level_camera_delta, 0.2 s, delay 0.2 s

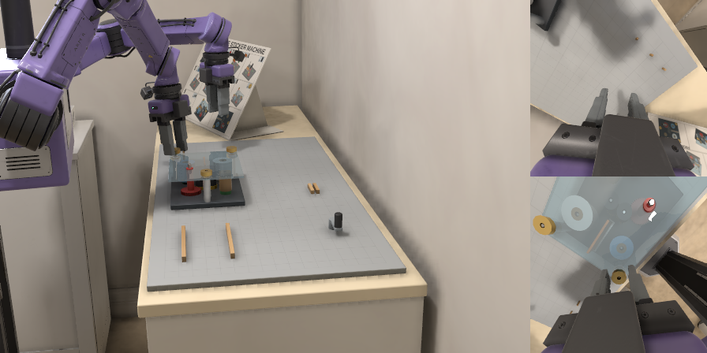R -224 471 1627, 9 99 -6, -58 0 -81, 35. L -134 431 1857, 0 100 0, -62 0 79, 39. Base. Camera 574, -1 32 95, 100 2 0

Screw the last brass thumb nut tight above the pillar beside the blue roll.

R499501501502464505500 L500500500
